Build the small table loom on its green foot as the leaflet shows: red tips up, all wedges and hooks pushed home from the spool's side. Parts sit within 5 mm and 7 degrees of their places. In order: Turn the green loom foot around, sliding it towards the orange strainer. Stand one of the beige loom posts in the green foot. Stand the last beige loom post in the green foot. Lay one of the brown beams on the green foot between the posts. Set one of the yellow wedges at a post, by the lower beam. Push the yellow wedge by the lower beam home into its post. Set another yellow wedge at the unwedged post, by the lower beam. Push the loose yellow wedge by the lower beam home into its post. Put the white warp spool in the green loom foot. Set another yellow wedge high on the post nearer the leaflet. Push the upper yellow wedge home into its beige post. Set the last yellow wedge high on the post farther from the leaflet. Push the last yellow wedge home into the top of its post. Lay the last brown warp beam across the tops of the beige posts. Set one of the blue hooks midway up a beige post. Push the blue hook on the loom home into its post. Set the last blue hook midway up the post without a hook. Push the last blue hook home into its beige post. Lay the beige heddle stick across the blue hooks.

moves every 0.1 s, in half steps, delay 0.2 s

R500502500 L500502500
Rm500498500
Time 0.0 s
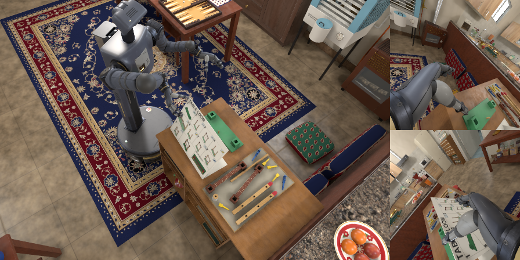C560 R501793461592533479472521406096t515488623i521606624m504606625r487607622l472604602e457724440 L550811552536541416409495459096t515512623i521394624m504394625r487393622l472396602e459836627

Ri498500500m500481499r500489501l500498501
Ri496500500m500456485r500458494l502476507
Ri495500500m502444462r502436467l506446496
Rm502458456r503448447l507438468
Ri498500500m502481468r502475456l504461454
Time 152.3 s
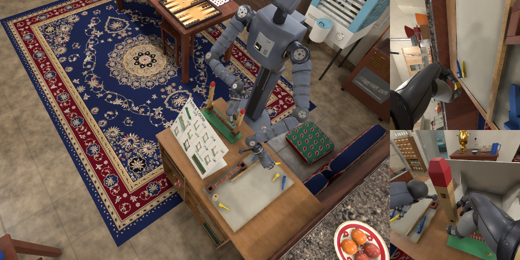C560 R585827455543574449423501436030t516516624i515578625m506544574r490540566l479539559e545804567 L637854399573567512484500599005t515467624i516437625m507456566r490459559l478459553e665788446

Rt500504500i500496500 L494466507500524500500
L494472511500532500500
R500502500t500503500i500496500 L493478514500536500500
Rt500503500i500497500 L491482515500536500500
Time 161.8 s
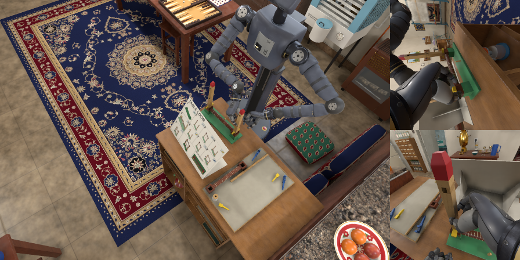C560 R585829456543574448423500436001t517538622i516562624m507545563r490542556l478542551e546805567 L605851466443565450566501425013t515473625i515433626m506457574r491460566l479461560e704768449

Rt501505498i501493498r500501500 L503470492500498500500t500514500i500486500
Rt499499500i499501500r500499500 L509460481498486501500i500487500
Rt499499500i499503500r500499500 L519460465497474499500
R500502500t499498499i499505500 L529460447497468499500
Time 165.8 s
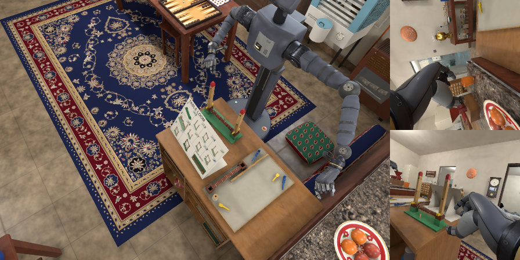C560 R549830562513558420459429442031t515515624i515579625m507544574r490540566l479539560e592794675 L674792334519557420597501524034t515487625i515420626m506457574r491460566l479461560e705735448

hold
hold
hold
L499502498
hold
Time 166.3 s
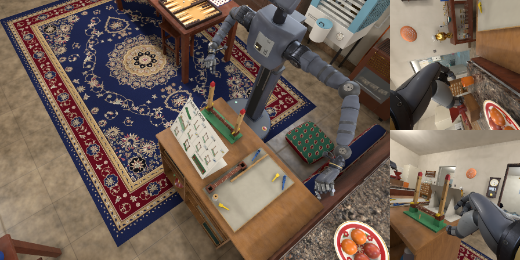C560 R549830562513558419459429443031t515515624i515579625m507544574r490540566l479539560e592794675 L674792334520557420597500524034t515487625i515420626m506457574r491460566l479461560e705736448

L499500498
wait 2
B500500499
B500500492
B500500479
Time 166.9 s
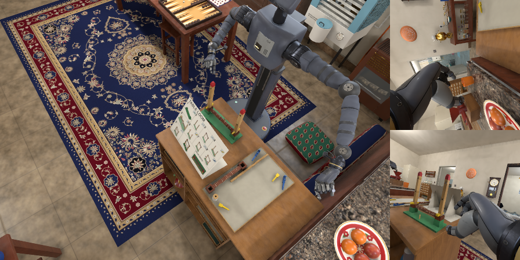C560 R549830562513558419459429443031t515515624i515579625m507544574r490540566l479539560e592794675 L674792333520557420597500524034t515487625i515420626m506457574r491460566l479461560e705735448

R499502503 L497502499 B500500464
L493502499 B500500451
B500500441
L496502500 B500500434
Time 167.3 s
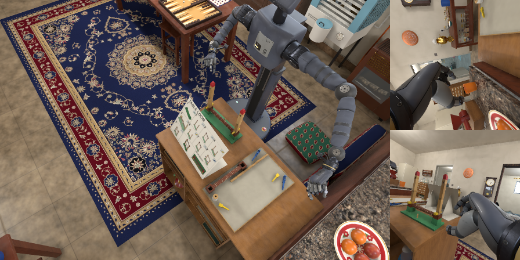C560 R549830567509558419455429445031t515515624i515579625m507544574r490540566l479539560e598794678 L660792332515557419598501518034t515487625i515420626m506457574r491460566l479461560e697736444

R501504502 B500500430
B500500429
B500500431
B500500436
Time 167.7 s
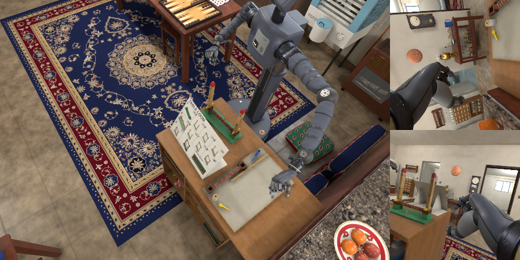C560 R549830586493558419445429455031t515515624i515579625m507544574r490540566l479539560e620794685 L611792333499557418600500499034t515487625i515420626m506457574r491460566l479461560e670735436

B500500444
B500500455
L502502499 B500500468
L504502498 B500500483
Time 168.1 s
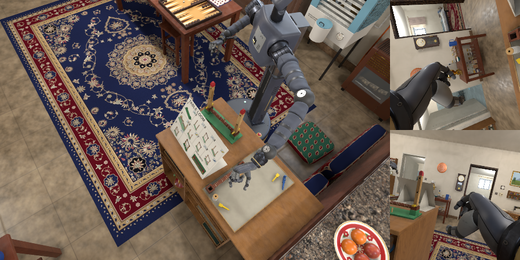C560 R554830605477558422437429467031t515515624i515579625m507544574r490540566l479539560e642794687 L564792344483557420598500479034t515487625i515420626m506457574r491460566l479461560e643735433

R499500498 L503502497500500500500
L503504497
R499502498 L501502497
hold
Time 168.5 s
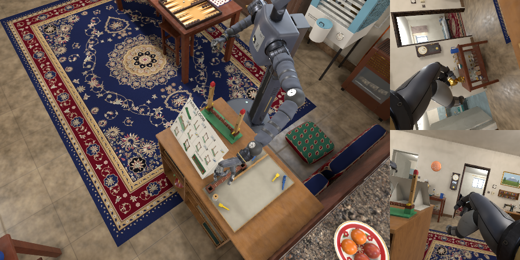C560 R556830610471558423435429471031t515515624i515579625m507544574r490540566l479539560e650794687 L550792350478557421596500473034t515487625i515420626m506457574r491460566l479461560e634735434

hold
hold
R500504500 L500504500
R500512500e499506503 L499514498e498506501
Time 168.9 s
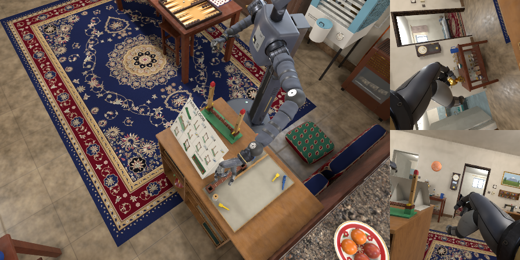C560 R556830610472558423436429471031t515515624i515579625m507544574r490540566l479539560e649794687 L551792349478557421596500473034t515487625i515420626m506457574r491460566l479461560e634735434

R500524500e501518502 L499526498e498518501
R500536500e501530502 L500536500e498528501
R500546500e499538503 L498544501e498536501
R500554500e498544501 L499554498e497544499
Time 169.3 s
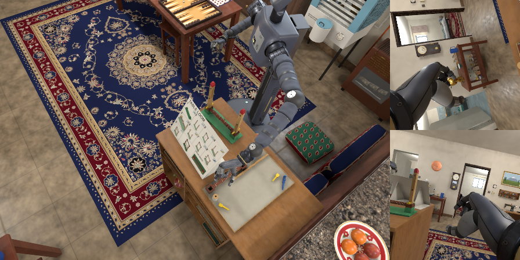C560 R556834610472558423436429471031t515515624i515579625m507544574r490540566l479539560e649797687 L551795349478557421596500473034t515487625i515420626m506457574r491460566l479461560e634738433

R500552500e500542500 L499552498e497544499
R500544500e501538502 L500546500e500538500
R500542500e500536504 L498542501e498536501
R500542500e500536504 L500542500e498536501
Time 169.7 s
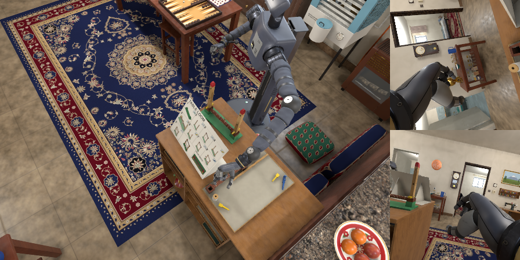C560 R556845610472558423436429471031t515515624i515579625m507544574r490540566l479539560e649807686 L551806349478557421596500473034t515487625i515420626m506457574r491460566l479461560e634748433

R500542500e499536503 L499542498e498536501
R500540500e500534504 L497540499e498534501
R500540500e500536504 L499542498e498534501
R500544500e499538503 L500544500e498536501
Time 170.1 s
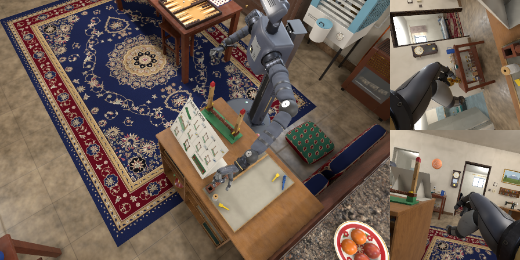C560 R556854610472558423436429471031t515515624i515579625m507544574r490540566l479539560e649816686 L551815349478557421596500473034t515487625i515420626m506457574r491460566l479461560e634757433

R500544500e499536503 L500542500e498536501
R500542500e501536502 L498542501e498536501
R500542500e501536502 L499544498e498536501
R500540500e500534504 L499542498e498534501
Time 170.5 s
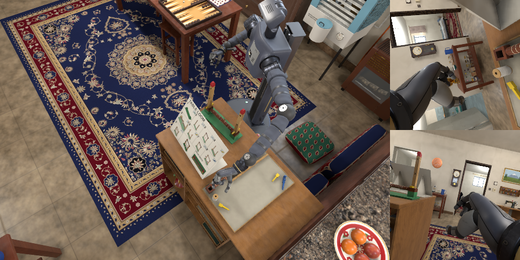C560 R556863610472558423436429471031t515515624i515579625m507544574r490540566l479539560e649825686 L551824349478557421596500473034t515487625i515420626m506457574r491460566l479461560e634766433

R500540500e500534504 L500540500e498532501
R501534502e501532506 L498534501e499528503
R501522502e501522508 L497522499e499520503
R500510500
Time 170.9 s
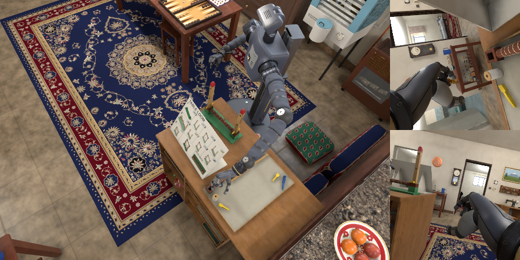C560 R556871610472558423436429471031t515515624i515579625m507544574r490540566l479539560e649834686 L551833349478557421596500473034t515487625i515420626m506457574r491460566l479461560e634775433

L500502500
hold
hold
hold
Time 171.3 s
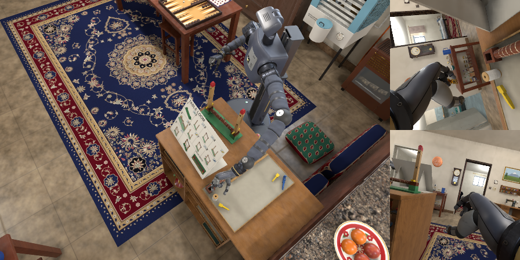C560 R556873610472558423436429471031t515515624i515579625m507544574r490540566l479539560e649837687 L551834349478557421596500473034t515487625i515420626m506457574r491460566l479461560e634778434

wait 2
Le508508499
hold
Le510514498
hold
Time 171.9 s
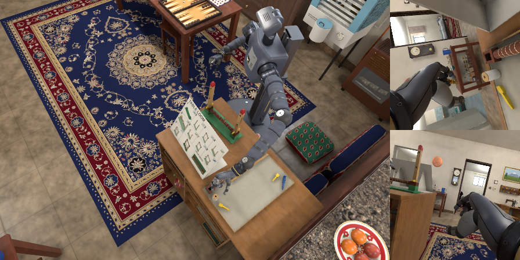C560 R556873610472558423436429471031t515515624i515579625m507544574r490540566l479539560e649837687 L551834349478557421596500473034t515487625i515420626m506457574r491460566l479461560e635779433

Le508512499
Le510518498
Le510520498
Le508516499
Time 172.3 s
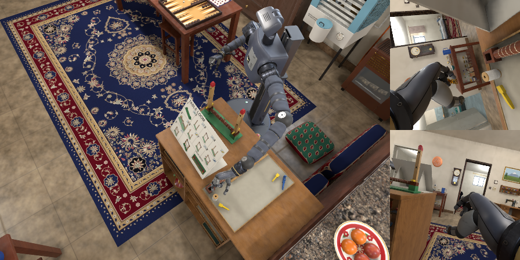C560 R556873610472558423436429471031t515515624i515579625m507544574r490540566l479539560e649837687 L551834349478557421596500473034t515487625i515420626m506457574r491460566l479461560e637782433

Le506512499
Le506514499
L507502501498500501500
L516500506497498503500
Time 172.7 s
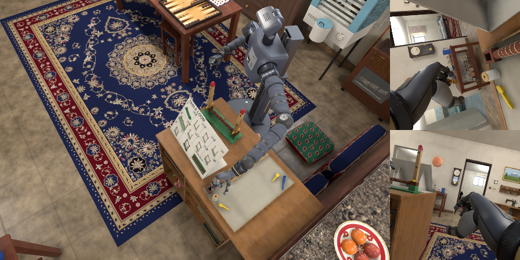C560 R556873610472558423436429471031t515515624i515579625m507544574r490540566l479539560e649837687 L551834349478557421596500473034t515487625i515420626m506457574r491460566l479461560e639787433

L516504515496498506500e550578508
L515516528496496506500e548582514
L520522535494496505500
L510534537494496507500
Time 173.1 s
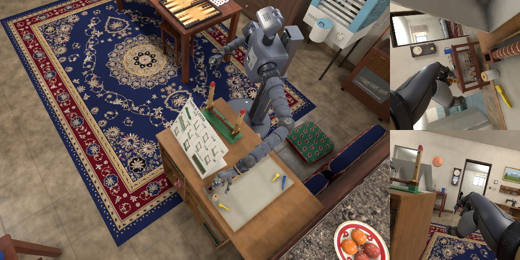C560 R556873610472558423436429471031t515515624i515579625m507544574r490540566l479539560e649837687 L553834351477556420596503474034t515487625i515420626m506457574r491460566l479461560e646798433

L500558535
L490564522
L487546499501502497500
L484526485503504497500
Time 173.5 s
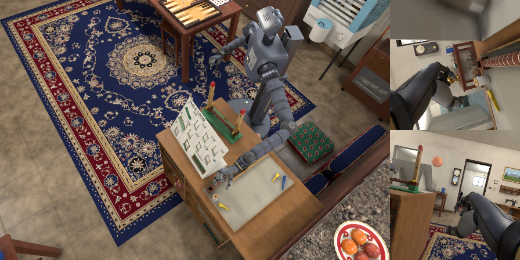C560 R556873610472558423436429471031t515515624i515579625m507544574r490540566l479539560e649837687 L556842359477552418597506477034t515487625i515420626m506457574r491460566l479461560e654810437

L487520480503502497500e469470490
L488518479502502495500e469496494
L489514474502502495500
L488508468504502494500
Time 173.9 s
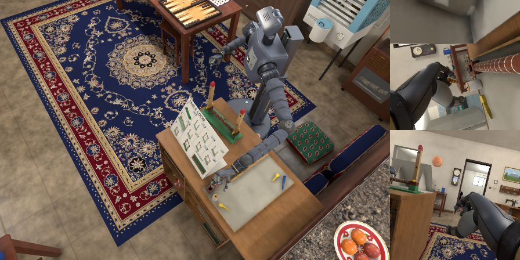C560 R556873610472558423436429471031t515515624i515579625m507544574r490540566l479539560e649837687 L553849357477554419597504475034t515487625i515420626m506457574r491460566l479461560e649805435

L485500472505504496500
L488492479
L495490485501500497500
L500494491499500498500
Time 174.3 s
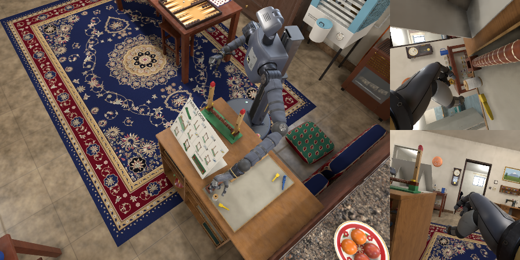C560 R556873610472558423436429471031t515515624i515579625m507544574r490540566l479539560e649837687 L550851351478557421596501473034t515487625i515420626m506457574r491460566l479461560e641813435

hold
hold
hold
hold
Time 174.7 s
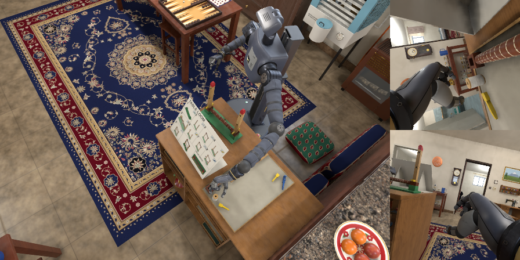C560 R556873610472558423436429471031t515515624i515579625m507544574r490540566l479539560e649837687 L550850349478557421596500473034t515487625i515420626m506457574r491460566l479461560e638814435

hold
L500522500
L500544500
L500554500
L499550498
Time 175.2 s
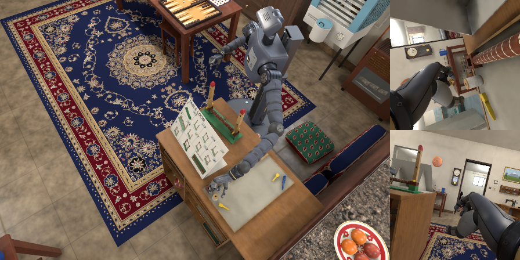C560 R556873610472558423436429471031t515515624i515579625m507544574r490540566l479539560e649837687 L550853350478557421596500473034t515487625i515420626m506457574r491460566l479461560e637815436

L500536500
L500518500
L500508500
hold
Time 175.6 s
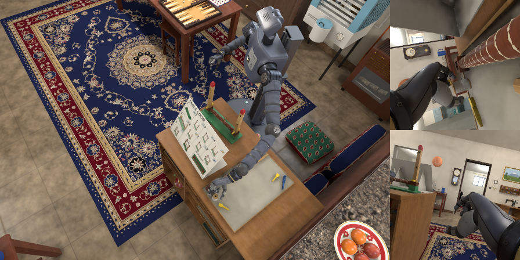C560 R556873610472558423436429471031t515515624i515579625m507544574r490540566l479539560e649837687 L550861349478557421596500473034t515487625i515420626m506457574r491460566l479461560e635821438

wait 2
Lt500494500i500505500
hold
Lt500494500i500505500
Lt500495500i500505500
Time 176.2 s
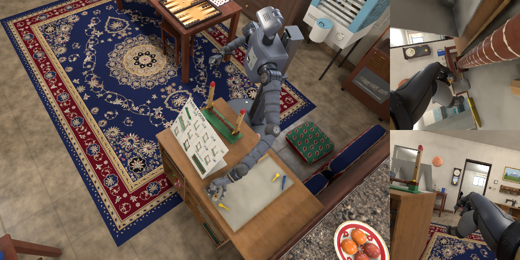C560 R556873610472558423436429471031t515515624i515579625m507544574r490540566l479539560e649837687 L550862349478557421596500473030t515485625i515422626m506457574r491460566l479461560e634822438

Lt500496500i500506500
Lt500496500i500506500
Lt500495500i500506500
Lt500495500i500506500
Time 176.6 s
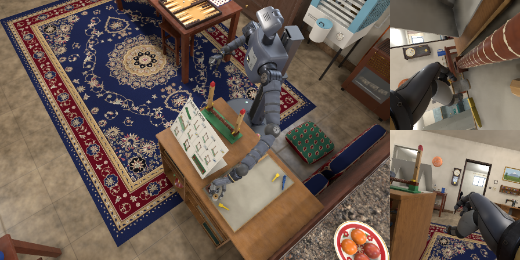C560 R556873610472558423436429471031t515515624i515579625m507544574r490540566l479539560e649837687 L550862349478557421596500473021t515479625i515428626m506457574r491460566l479461560e634822438

Lt500495500i500506500
Lt500499499i500502499
Lt501492498i501509498m500500499r500499499l500500499
Lt501484496i502516495m501500497r500500497l500500497
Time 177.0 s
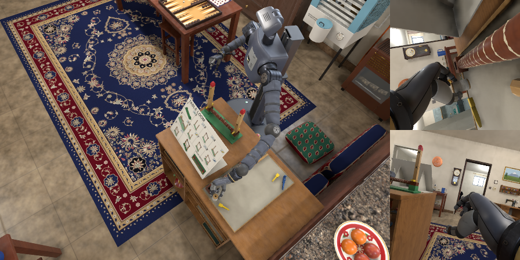C560 R556873610472558423436429471031t515515624i515579625m507544574r490540566l479539560e649837687 L550862349478557421596500473016t515475625i515432626m506457574r491460566l479461560e634821438

Lt502479494i503520493
Lt501480494m500500497r500500497
Lt501480494i502520494m500500497r500500497l501499497
Lm500500497
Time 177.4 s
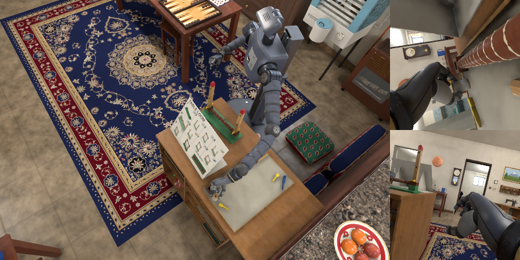C560 R556873610472558423436429471031t515515624i515579625m507544574r490540566l479539560e649837687 L550862349478557421596500473013t516473624i516434625m507457572r491460564l479461557e634821438

L500500500m500500497r499500497
L500492500m500500497r499500497l500500498
L502478499
L502466499m500500497r500499497l500500498
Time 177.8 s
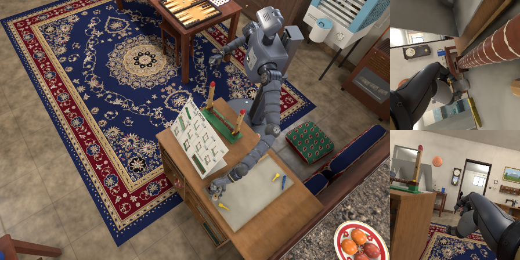C560 R556873610472558423436429471031t515515624i515579625m507544574r490540566l479539560e649837687 L550861350478557421596500473012t515473624i515434626m507456568r490460560l479460554e635821438

L500462500
L500468500
L500480500i504520493m500499498r500499499l500499499
L499492498
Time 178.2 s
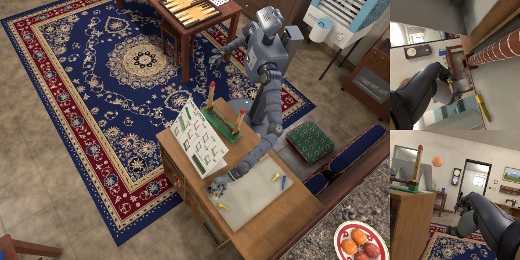C560 R556873610472558423436429471031t515515624i515579625m507544574r490540566l479539560e649837687 L550854349478557421596500473012t515473624i515434626m507456565r490459557l479460552e637817436

hold
L500502500m500499499r500499499l500499499
hold
hold
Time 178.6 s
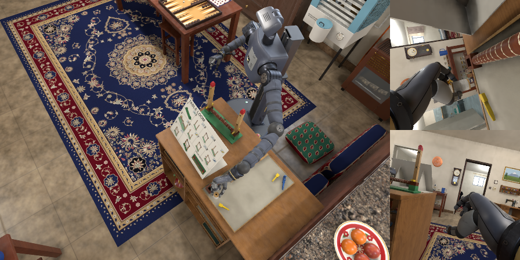C560 R556873610472558423436429471031t515515624i515579625m507544574r490540566l479539560e649837687 L550852349478557421596500473013t515473624i517434626m507455563r490459557l478459551e637815436

hold
R498500501 L500498500
R498492501e499484503 L500490500e498492501
R500480500e501472502 L500478500e498480501
R502468499e501462502 L500468500e500462500
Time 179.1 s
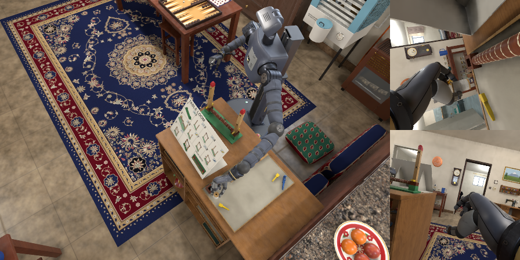C560 R556873610472558423436429471031t515515624i515579625m507544574r490540566l479539560e649837687 L550852349478557421596500473013t515473624i517434626m507455563r490458556l478458551e638815436

R501458502e500454504 L500460500e501452497
R501450502e500448509 L500448500e503446497
R500456500e501452506 L500454500e503452497
R500462500e499456503 L500462500e502456499
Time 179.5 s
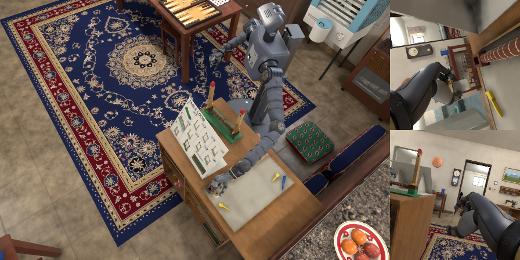C560 R556865610472558423436429471031t515515624i515579625m507544574r490540566l479539560e649830687 L550844349478557421596500473013t515473624i517434626m507455563r490458556l478458551e637808436

R500462500e501456502 L500464500e500456500
R500462500e501456502 L500462500e502454499
R500462500e499456503 L500460500e502456499
R500464500e499458503 L500462500e500458500
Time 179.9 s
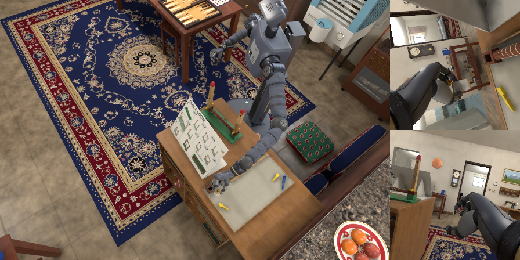C560 R556855610472558423436429471031t515515624i515579625m507544574r490540566l479539560e649820688 L550834349478557421596500473013t515473624i517434626m507455563r490458556l478458551e638799436

R500464500e501458502 L500464500e500456500
R500464500e501458502 L500464500e502456499
R500464500e499458503 L500462500e502456499
R500464500e499458503 L500462500e502456499
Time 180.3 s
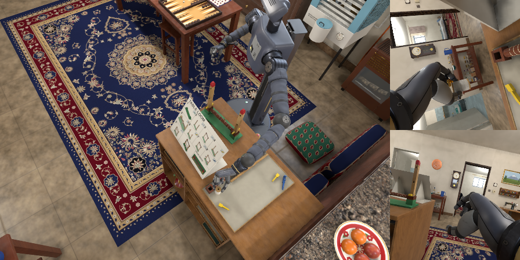C560 R556846610472558423436429471031t515515624i515579625m507544574r490540566l479539560e649811688 L550825349478557421596500473013t515473624i517434626m507455563r490458556l478458551e637790436

R500464500e499458503 L500462500e502456499
R498464501e499458503 L500464500e500458500
R500464500e501456502 L500464500t503481495r499499500e500458500
R500470500e500460500 L500470500e500460500
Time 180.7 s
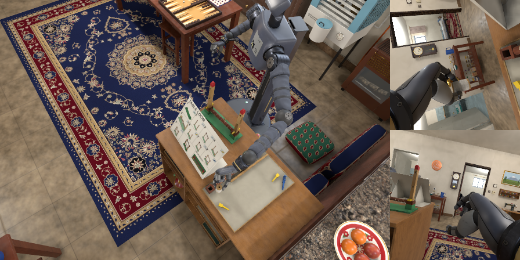C560 R556837610472558423436429471031t515515624i515579625m507544574r490540566l479539560e649802688 L550816349478557421596500473013t515473624i517434626m507455563r490458556l478458551e638781435

R501480502e501468497 L502480499e498468501
L500492500e500480500
R500500500 Le499494498
hold
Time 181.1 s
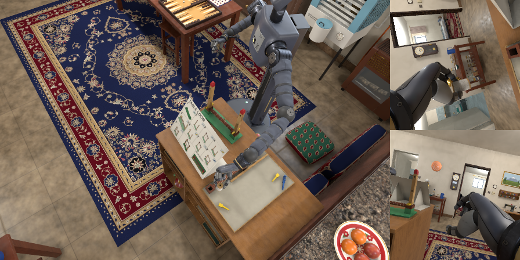C560 R556830610472558423436429471031t515515624i515579625m507544574r490540566l479539560e649795687 L550809349478557421596500473014t517473624i517434626m507455563r490457556l478458551e637774436

hold
hold
L502482504
L503464507
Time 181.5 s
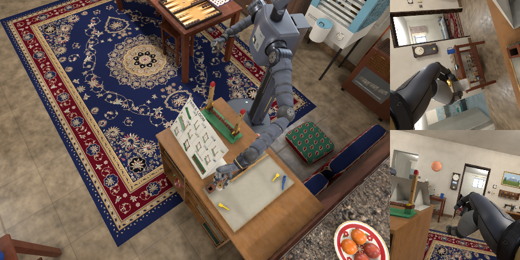C560 R556830610472558423436429471031t515515624i515579625m507544574r490540566l479539560e649794687 L550809349478557421596500473014t517473624i517434626m507455563r490457556l478458551e637773436

L506460513
L506466517502500499500
L506468519
L505470520503502501500
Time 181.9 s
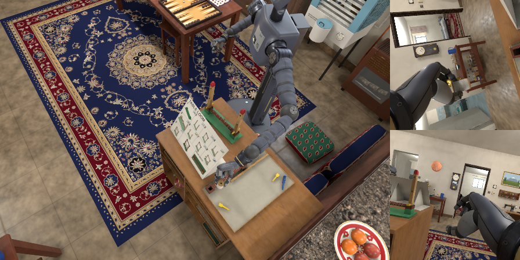C560 R556830610472558423436429471031t515515624i515579625m507544574r490540566l479539560e649794687 L550803351478557421596500473014t517473624i517434626m507455563r490457556l478458551e641768435

L503470525504504500500e522474499
L505468531507504497500
L510468533508504494500
L513466534509504496500t500481494
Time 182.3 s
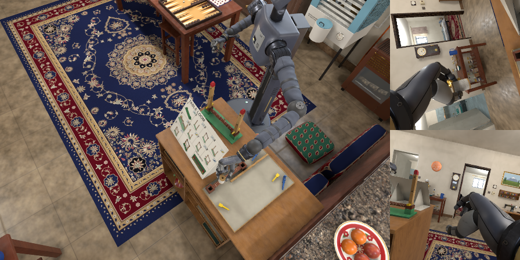C560 R556830610472558423436429471031t515515624i515579625m507544574r490540566l479539560e649794687 L551796356477559423596500471014t517473624i517434626m507455563r490457556l478458551e646759434

L515462537511506495500
L521454556515512493500
L527448574521518493500
L531448583524524494500
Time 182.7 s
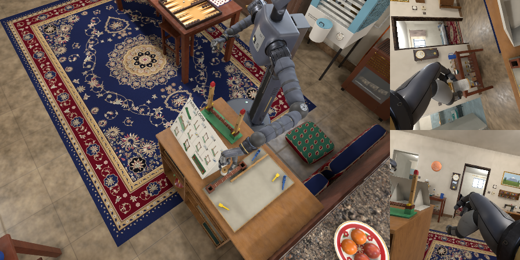C560 R556830610472558423436429471031t515515624i515579625m507544574r490540566l479539560e649794687 L554788364476565428595499468013t516473624i517434626m507455563r490457556l478458551e651764435

L531452585524528494500
L531458585524530496500
L530460587525532497500
L530464592525532497500
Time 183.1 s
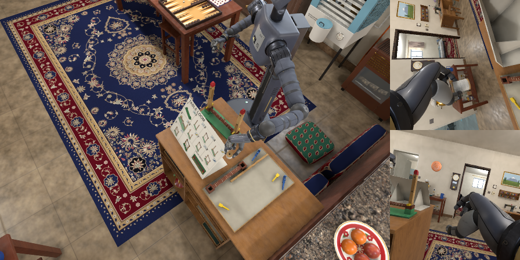C560 R556830610472558423436429471031t515515624i515579625m507544574r490540566l479539560e649794687 L560777382469577444588501452013t516473624i517434626m507455563r490457556l478458551e654769437

L529468594525530497500
L530472596524530500500e506508504
L530476596525530502500
L531482598523530503500
